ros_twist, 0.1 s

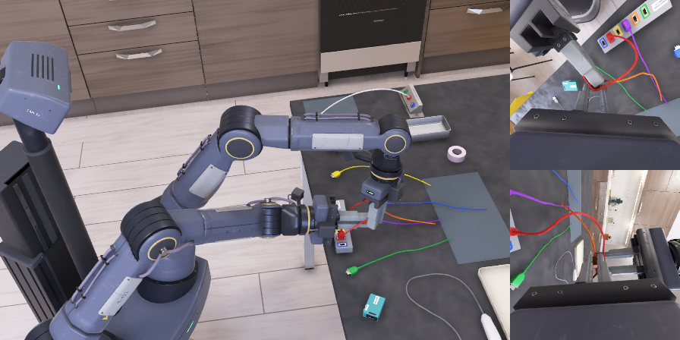R 500 364 136, 83 53 -15, 4 22 98, 7. L 524 364 147, -2 -22 -97, 17 96 -22, 18. Camera 790 -529 1204, -39 61 -69, 88 48 -7

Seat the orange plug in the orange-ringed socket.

right_twist: {linear: {x: 0.000, y: 0.000, z: 0.000}, angular: {x: 0.00, y: 0.00, z: 0.00}}
right_gripper: {position: 0.000}
left_twist: {linear: {x: 0.007, y: 0.002, z: -0.003}, angular: {x: 0.00, y: 0.00, z: 0.00}}
left_gripper: {position: 0.029}
